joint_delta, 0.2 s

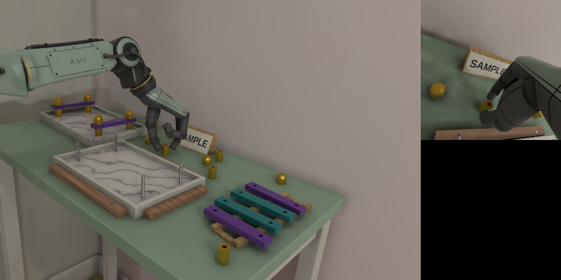R joints -6 22 74 -19 -64 32, 725 25 893, 0 0 -100, 92 -39 0, 11, tips 19 34 148, 21 77 150, 8 52 90, -14 49 80. Torso joints 776. Camera 153 -648 1228, 70 63 -33, 69 -72 9

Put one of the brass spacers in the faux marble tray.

R500498499499504501491t500508500i500495500m500500500r500500500
